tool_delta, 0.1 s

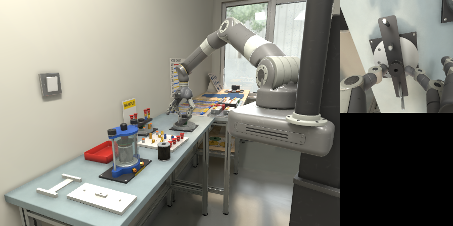R 83 313 1340, 0 100 0, -81 0 58, 39, tips 0 -32 176, 30 106 170, 0 30 178, -30 107 170. Base. Camera 1257, -1 22 98, 100 3 0

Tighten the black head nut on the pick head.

R510498500500500476501t500500500i500515490m500501500r500516489 B500500500
